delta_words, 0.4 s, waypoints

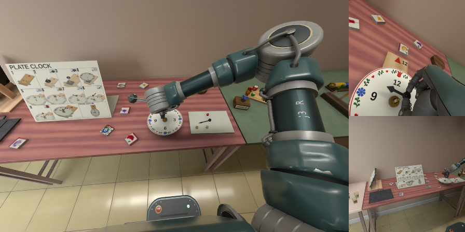R -48 454 370, 0 100 0, 18 0 98, 4, tips 18 34 106, 18 60 107, 6 45 63, -10 42 56, -22 42 51. Base. Head -5 52. Camera 542, 0 79 62, 100 0 0

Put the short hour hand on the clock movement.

R left 2 down 6 ccw 4 close 3t500503499i501496498m500499500r500500500l501499500 B500500500
